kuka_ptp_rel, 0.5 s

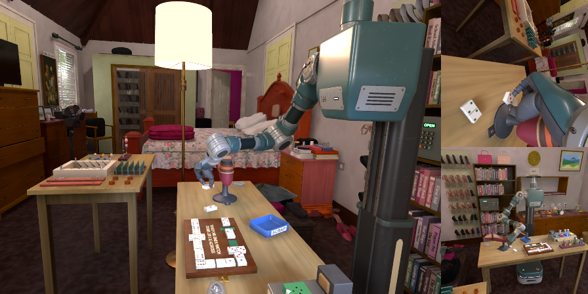R joints 13 41 -37 106 -3 -102 65, 437 -316 887, -26 -33 -91, 77 -64 1, 10, tips 15 29 124, 15 64 125, 7 44 64, -10 42 57, -22 41 52. Torso joints 836. Base. Camera 411 699 1217, -2 -99 -17, -100 2 3

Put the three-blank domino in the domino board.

PTP_REL {A1 -0.76, A2 -5.85, A3 -12.36, A4 8.67, A5 -9.17, A6 -0.27, A7 -5.43}
GRIP(0.0)
